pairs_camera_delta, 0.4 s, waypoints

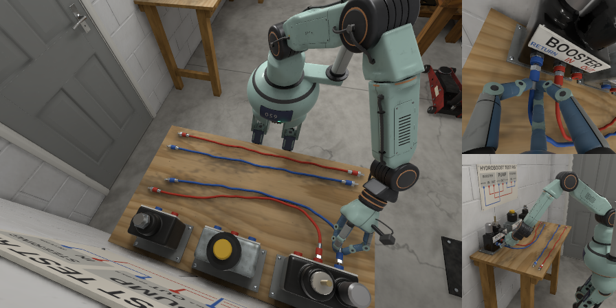R 302 262 607, -39 87 31, -85 -47 24, 4, tips 0 -21 144, 5 0 148, -4 1 148. Base. Camera 1631, -8 -50 -86

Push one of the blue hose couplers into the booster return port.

position x=-6 y=+12 z=-7 rotation rx=-0.1 ry=+0.1 rz=+0.2 grip=+48 thumb thumb_x=+0 thumb_y=+32 thumb_z=-21 index index_x=-45 index_y=-23 index_z=-54 middle middle_x=+43 middle_y=-23 middle_z=-53 | base forward=+0 left=+0 turn_left=+0.0
